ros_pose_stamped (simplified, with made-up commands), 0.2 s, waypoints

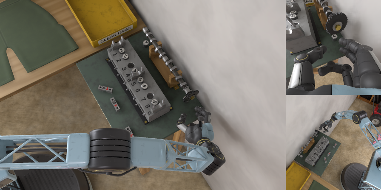R 875 -201 901, 32 76 -56, 90 -43 -6, 40, tips 0 -33 176, 30 25 178, 0 30 178, -30 -25 119. Base. Camera 457 -496 2252, 20 34 -92, 85 -53 -1
pose: {position: {x: 0.8753, y: -0.2011, z: 0.9014}, orientation: {x: -0.754, y: -0.459, z: -0.382, w: 0.274}}
gripper: {position: 0.0395}
thumb: {thumb_x: 0.0000, thumb_y: -0.0326, thumb_z: 0.1758}
index: {index_x: 0.0303, index_y: 0.0246, index_z: 0.1779}
middle: {middle_x: 0.0000, middle_y: 0.0302, middle_z: 0.1783}
ring: {ring_x: -0.0303, ring_y: -0.0252, ring_z: 0.1188}
base: {forward: 0.0000, left: 0.0000, turn_left: 0.000}

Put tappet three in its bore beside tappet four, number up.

pose: {position: {x: 0.8832, y: -0.1840, z: 0.8640}, orientation: {x: -0.755, y: -0.458, z: -0.384, w: 0.270}}
thumb: {thumb_x: 0.0000, thumb_y: -0.0330, thumb_z: 0.1758}
index: {index_x: 0.0303, index_y: 0.0250, index_z: 0.1778}
middle: {middle_x: 0.0000, middle_y: 0.0302, middle_z: 0.1785}
ring: {ring_x: -0.0303, ring_y: -0.0253, ring_z: 0.1187}
